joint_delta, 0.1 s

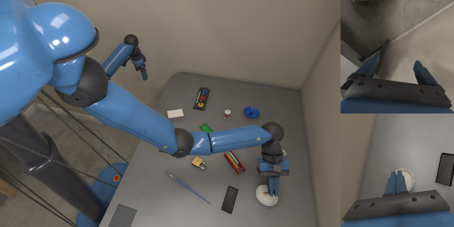R joints 38 30 66 -38 -94 -85, 421 -651 66, -36 -49 -79, -71 70 -11, 5. L joints 5 12 100 0 -105 -19, 526 254 57, 12 1 -99, 24 97 4, 94. Torso joints 728. Base. Camera -10 -620 834, 42 50 -76, 72 -69 -5

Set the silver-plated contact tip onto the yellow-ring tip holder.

R500470614556458501495 L500500499500500500500 B500500500
